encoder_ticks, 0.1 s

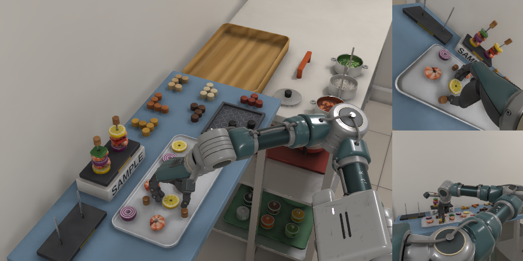R joints 112 58 -97 115 77 -71 51, 537 -159 18, 1 0 -100, 99 16 1, 49, tips 15 15 124, 24 79 125, 6 79 125, -10 40 66, -21 39 59. Torso joints 456. Base. Camera 27 513 957, 42 -64 -65, -83 -55 0
3322,2709,942,3356,2922,1242,2633,49,15,15,124,24,79,125,6,79,125,-10,40,66,-21,39,59,456,0,0,2048

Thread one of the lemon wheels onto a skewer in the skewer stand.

3319,2710,939,3357,2917,1245,2635,41,15,19,124,24,74,125,6,75,125,-10,40,66,-21,39,60,456,0,0,2048
